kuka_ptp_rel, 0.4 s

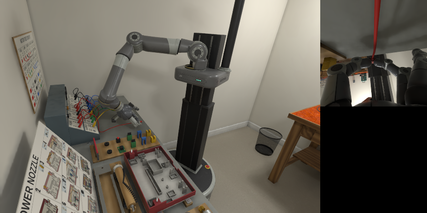R joints 58 82 43 88 161 -98 -20, 384 -185 38, -65 24 -72, -49 -86 16, 5, tips 0 -18 157, 30 109 169, 0 10 160, -30 110 169. Torso joints 920. Base. Camera 1078 494 609, -73 -54 -43, -62 79 6

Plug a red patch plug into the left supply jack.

PTP_REL {A1 0.31, A2 -2.49, A3 0.44, A4 1.99, A5 1.13, A6 -0.28, A7 0.76}
GRIP(0.0)
SET_thumb({thumb_x 0.0, thumb_y 2.3, thumb_z -1.5})
SET_index({index_x 0.0, index_y -8.8, index_z 3.9})
SET_middle({middle_x 0.0, middle_y -2.2, middle_z -1.7})
SET_ring({ring_x 0.0, ring_y -10.0, ring_z 4.1})
